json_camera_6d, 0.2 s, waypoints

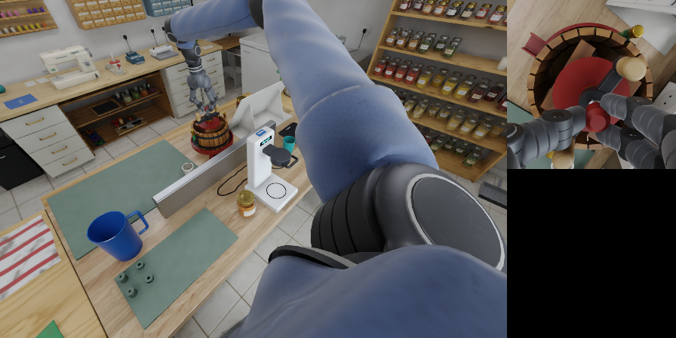R -235 -300 1054, 6 67 74, 98 11 -18, 9, tips 0 -15 174, 15 18 177, -15 15 176. Base. Head -47 46. Camera 805, 0 -69 -72
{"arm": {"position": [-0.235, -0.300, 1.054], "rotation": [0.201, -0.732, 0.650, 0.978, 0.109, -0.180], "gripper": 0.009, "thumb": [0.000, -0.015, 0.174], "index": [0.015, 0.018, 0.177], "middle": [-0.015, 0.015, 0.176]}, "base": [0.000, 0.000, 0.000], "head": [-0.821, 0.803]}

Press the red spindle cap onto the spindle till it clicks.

{"arm": {"position": [-0.235, -0.303, 1.054], "rotation": [0.202, -0.731, 0.652, 0.978, 0.109, -0.180], "gripper": 0.000, "thumb": [0.000, 0.016, 0.157], "index": [0.015, -0.010, 0.165], "middle": [-0.015, -0.010, 0.165]}, "base": [0.000, 0.000, 0.000], "head": [-0.804, 0.803]}
